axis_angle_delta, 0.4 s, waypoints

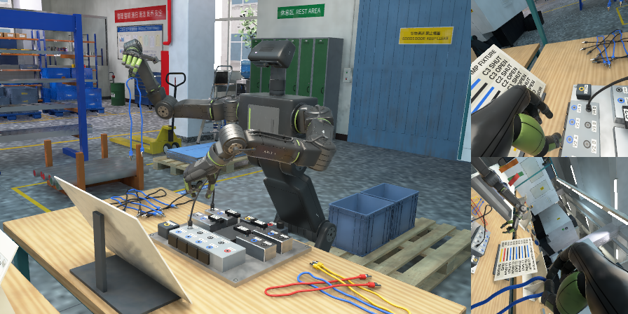R 441 -396 521, 49 32 -81, 23 85 47, 0, tips 17 38 107, 19 51 109, 7 45 62, -10 43 56, -22 42 51. L 578 190 219, -24 -17 -96, -58 82 0, 15, tips 15 -26 124, 15 -68 125, 6 -43 74, -10 -40 66, -21 -39 60. Base. Camera 1358 1113 612, -69 -69 -23, -71 70 3

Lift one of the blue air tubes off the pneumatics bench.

right position: 0.0 0.0 0.0; gripper: 0.0; thumb: 0.2 1.1 -0.6; index: 0.2 -1.1 -0.7; ring: 0.0 0.0 0.0; little: 0.0 0.0 0.0
left position: 0.0 0.0 0.0; gripper: 1.5; thumb: 0.0 0.0 0.0; index: 0.0 0.0 0.0; middle: 0.0 0.0 0.0; little: 0.0 0.0 0.0
base: 0.0 0.0 0.0
